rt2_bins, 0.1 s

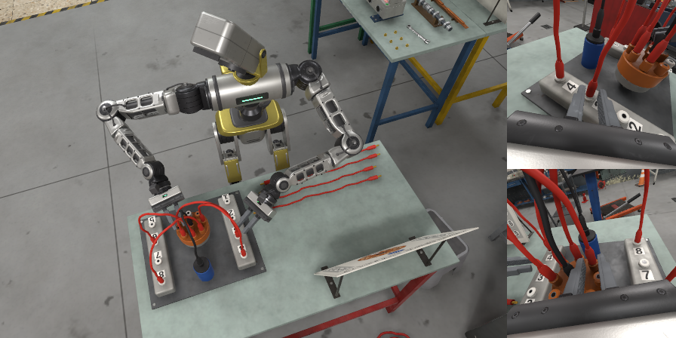R 452 -337 154, 87 25 -42, 28 -96 0, 21. L 483 -128 92, 47 -78 -42, -86 -51 0, 21. Base. Camera 1045 -122 1275, -56 6 -83, 20 98 -7

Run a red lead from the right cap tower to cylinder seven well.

0 120 126 139 125 130 130 199 123 138 139 130 129 128 199 128 128 128
